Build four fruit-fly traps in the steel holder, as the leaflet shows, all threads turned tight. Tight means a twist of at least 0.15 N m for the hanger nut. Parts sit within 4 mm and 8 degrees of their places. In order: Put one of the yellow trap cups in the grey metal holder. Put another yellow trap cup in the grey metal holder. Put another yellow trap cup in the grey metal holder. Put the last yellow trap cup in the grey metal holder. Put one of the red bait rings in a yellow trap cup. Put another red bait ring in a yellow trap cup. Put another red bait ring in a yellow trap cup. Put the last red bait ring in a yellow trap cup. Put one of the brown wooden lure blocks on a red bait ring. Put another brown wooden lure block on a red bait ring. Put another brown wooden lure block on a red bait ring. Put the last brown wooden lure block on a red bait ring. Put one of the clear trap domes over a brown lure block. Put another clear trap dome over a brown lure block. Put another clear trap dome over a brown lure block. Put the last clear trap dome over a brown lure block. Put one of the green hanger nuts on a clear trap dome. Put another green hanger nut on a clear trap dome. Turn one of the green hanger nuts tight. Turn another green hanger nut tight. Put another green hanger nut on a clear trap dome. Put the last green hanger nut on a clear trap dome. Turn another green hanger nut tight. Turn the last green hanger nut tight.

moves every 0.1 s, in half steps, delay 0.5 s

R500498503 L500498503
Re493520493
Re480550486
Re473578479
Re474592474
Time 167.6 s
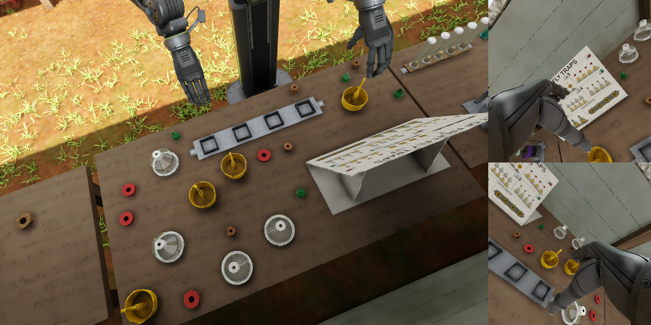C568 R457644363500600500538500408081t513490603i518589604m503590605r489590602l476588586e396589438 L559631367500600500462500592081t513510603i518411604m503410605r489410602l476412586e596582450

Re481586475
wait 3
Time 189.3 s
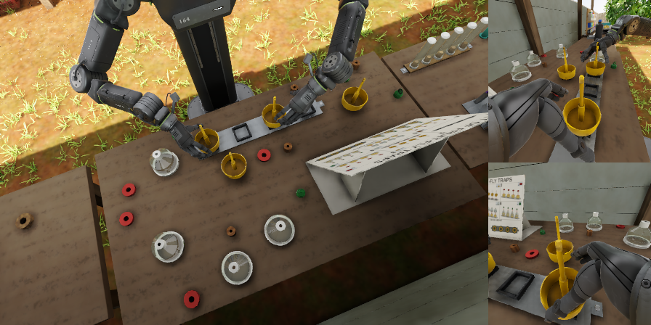C568 R450692346563575520533497406081t513479598i517596601m503598600r489597598l477593582e349671397 L521687375447582524544502590081t513524596i517404601m503402600r489402597l477406581e569637456

R552478439492474514500i500503497 L636478532499476494500i501497497e504480532
R562480450491476513500i500503497 L636488532500476493500i500497497
R565484463493482510500i500503497 L632500531502478494500i500497497
R565490477495488507500i500503497 L619518529501482496500i500497497
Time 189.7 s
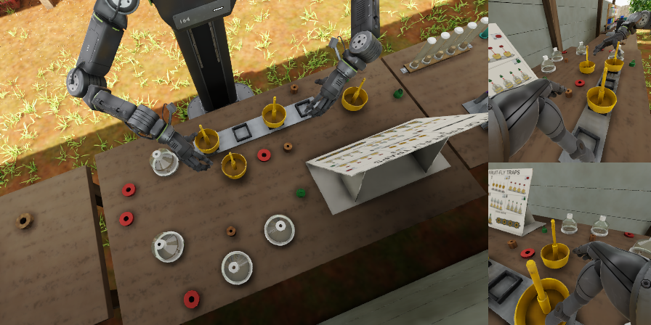C568 R452690334552581528549499413081t512477596i517600599m503602598r489602595l476599577e355667387 L547680380447584513526501596081t513522596i517401600m503399598r489398594l477403579e571633468

R559496485497492505500i500503497 L604536526501486496500i500497497
R549504493 L578548521501490496500i500497497
R537508496i501503497 L556552515i500497497
R523514499497498500500i501503497 L530546509i500497497
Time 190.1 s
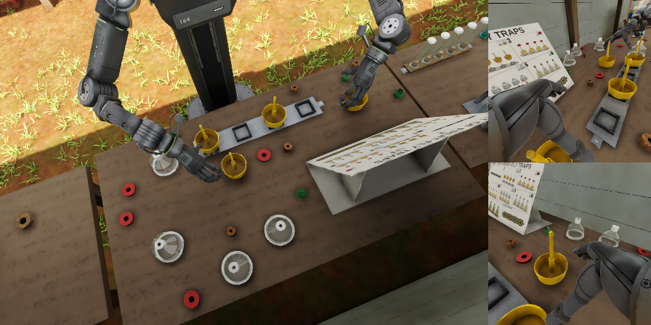C568 R460688326542585531560499420081t512477596i517600599m503602598r489602595l476599577e369666377 L568679384449585507514500599081t513523596i517401600m503399598r489398594l476402578e572631473

R510512500 L514534505i501497497
R503508500i500503497 L503520502i501497497
R499504502500500500500i500503497 Li501497497
Ri500503497 L497502500500498500500i500497497
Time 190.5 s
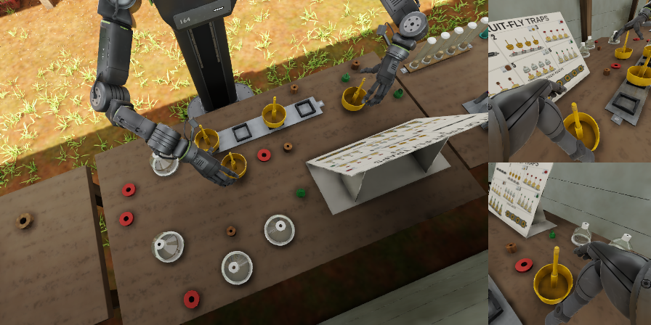C568 R470689324539587532563500422081t512477596i517600599m503602598r489602595l476599577e379666373 L584687387449586504507500600081t513523596i517401600m503399598r489398594l476402578e572634471

Ri500503497 Li500497497
R497498500i500503497 Li500497497
Ri500503497 Li500497497
Ri500503497 Li500497497
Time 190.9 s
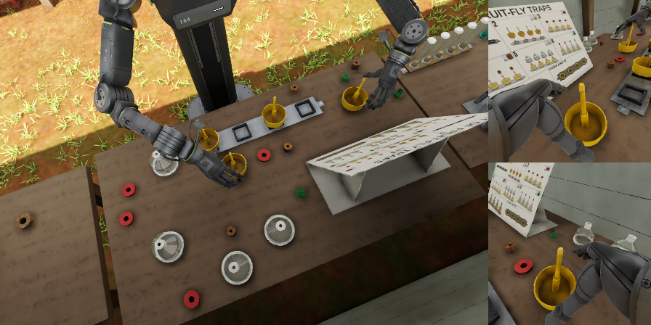C568 R471690323539587531563500423081t512477596i518600599m503602598r489602595l476599577e380666373 L585691388450586504507500600081t513523596i518401600m503399598r489398594l476402578e571636469

Ri500503497 Li500497497
Li500497497
Li500497497
Li500497497
Li500497497
Li500497497
Li501497497
L496496502i501497497
Li501497497
Li500497497
L497498500i500497497
Li500497497
R501506506t500504503i500484506m500495503r500496503l500495504 L492506501t500495503i500514506m500505503r500504503l500505504
R509518511t500505503 L480516503l500505504
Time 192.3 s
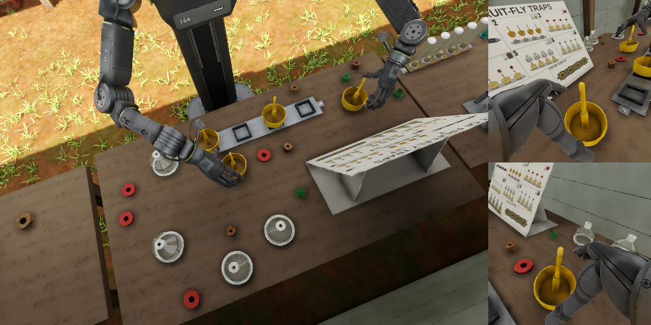C568 R471690323539587531563500423081t512477596i517601599m503602598r489602595l476599577e380666373 L585691387450586503506500600081t513523596i518401599m503399598r489398594l476402578e571636469

R515534518m500495503r500496503l500495504 L472530505i500512504m500505503r500504503l500505504
R518544520501502498500t501503502i501496500m500496503r500495503l500495504 L468540504500500497500t500498502i500505501m500505503r500505503l499505504
R515548518i501500499m500496503r500495503l501495504 L472544505t500498501i500502500m500505503r500505503l499506504
R509542511t500502501i500501499m500495503r500495503l501495503 L480538503t500498501i500499499m500505503r500505503l500505503
R504530508t500503502i500503499m500495503r500495503l500495503 L486528502t500496502i500497499m500505502r500505503
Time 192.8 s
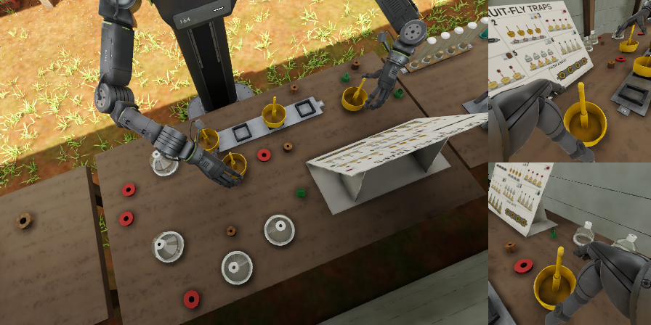C568 R472692324539587531563500423081t512480598i517584606m503598600r489599597l476594581e381667373 L583692387450586503506500600081t513519599i517414605m503403601r489401597l477408583e571636470

R499518504t500505503i500507498m500495502r500495502 L492518501t500496502i500493498m500505501r500505502l500503502
R499510502t500500499m500495501r500495501l500499501 L496510502t500501500m500505501r500505501l500503502
Rt500500499m500494500r500495500 Lm500506500r500505500l500504502
Rr500495500 Li500497499m500505500r500506500l500504502
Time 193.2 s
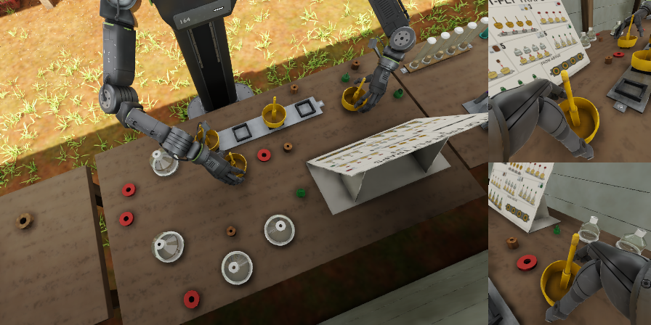C568 R475699327539586531563500422081t513483600i518580607m503593604r489593601l477588585e382670375 L580699388450587503506500600081t513516600i517420607m503409604r489407600l476415587e571638471

Rm500495500r500495500l500498501 L498500499m500505500r500506500
R497502500m500495500r500495500l500497502 Lm500505500r500506500l500504502
Rm500495500r500495500 Lm500505500r500506500l500504502
Rm500495500r500495500l501500500 Lm500505500r500506500l501504501
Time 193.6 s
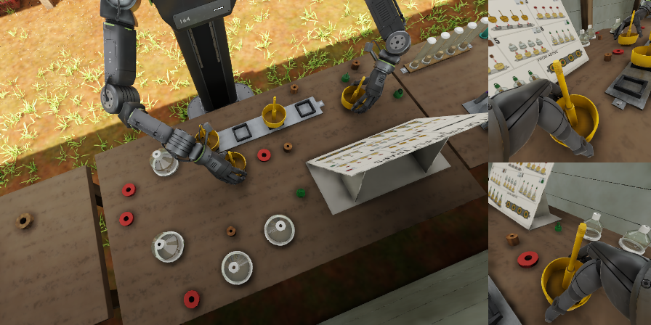C568 R475701327539586531563500422081t514480599i518585606m503587605r490587602l476587586e383671376 L579701388451587503506500600081t513517600i518415606m503414605r489412602l476418589e571639471

Rm500495500r500495500l500497501 Lm500505500r500506500l501505501
Rm500495500r500495500l500496502 Lm500505500r500506500l500504500
Rt498514506i499500500m500499500r499500500l500495502 Lt499490504i500499500m500501500r500499500l499494498
Rt498518508i500498501r500502500 Lt499484505i500503501m500501500
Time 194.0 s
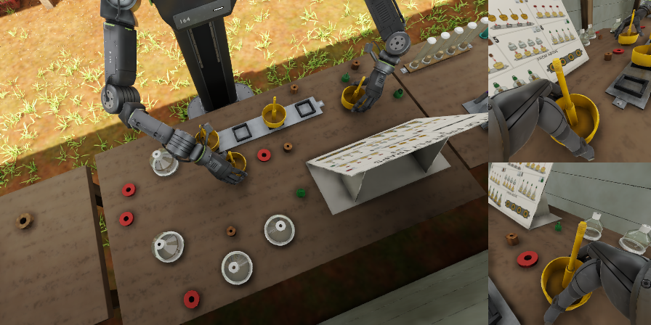C568 R475701327539586532563500422081t514480598i518585606m503581605r490581602l476584588e383671376 L579701388451587503506500600081t513518600i518415606m503421605r489420602l476423591e571639471

Rm500499500 Lt500479506i500506502m500503500
R499498502t498511503i500496501m500495500 L497496500i500507502m500507500
R499486502t497511503i500495501 L496486499t499486504i500508502m500510500
R502468504t497511503i500494501m500493500 L490470498t499487503
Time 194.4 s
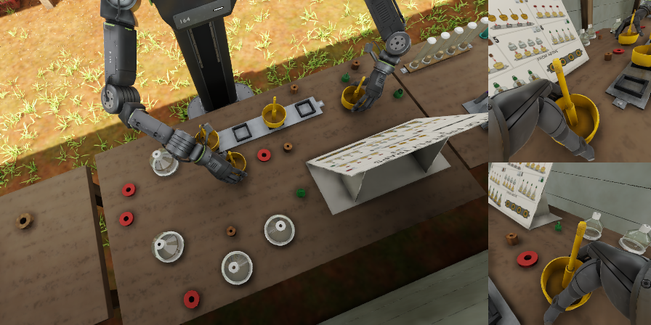C568 R475701327539586532563500422081t515480599i518585606m503578605r489576602l477580590e383671376 L579701388451587503506500600081t513518600i518415605m504423605r489426602l478429593e571639471

R511444515500504500500t499512503m501492500 L471452492500498500500e504474515
R524426532500506500500t500513504i500494502m501491500 L449440486500494500500m500509499e505468521
R539422556500512500500 L418446477500490500500e504472522
R549430580498516499500t501514504i499493502m500490500r500499500 L393458471499486502500e502480521
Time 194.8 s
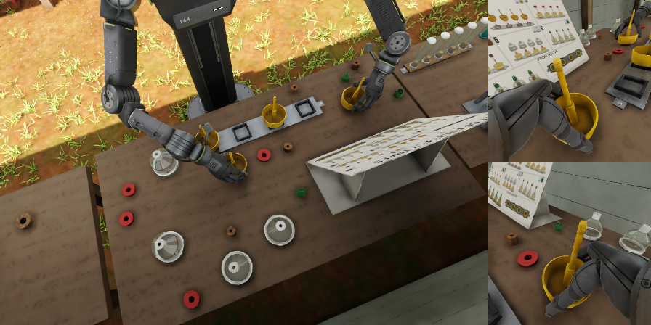C568 R475700327539586531563500422081t513487602i518584606m503581605r490578602l477579590e383671376 L579700388451587504506500600081t513513602i518415606m503421605r489423602l477423591e571639471

R541450605498520499500 L376476472499484502500e501486520
R525470620501522498500 L368490476499480502500e501490513
R501494620501522498500t500514504m500492500 L373498486498478499500e501490506
R481514607501518498500 L383500496497478500500
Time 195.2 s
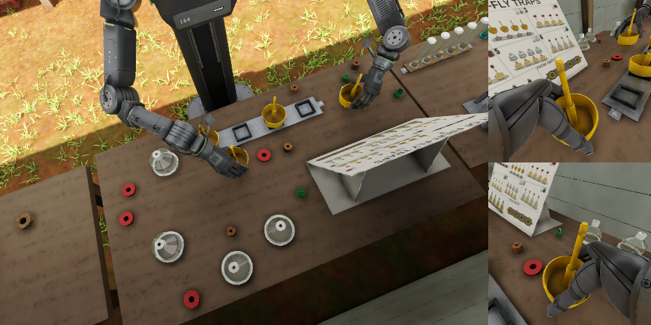C568 R479691331540587530560500420081t513487602i518584606m503581605r490579602l477579590e383669374 L572693386451587502504499600081t513513602i518416606m503421605r489423602l477423591e572634475

R471532583501514498500 L405498509499480502500
R471542558 L429498518499482502500
R480540535502504501500 L455506519499486502500
R487534518 L474512513
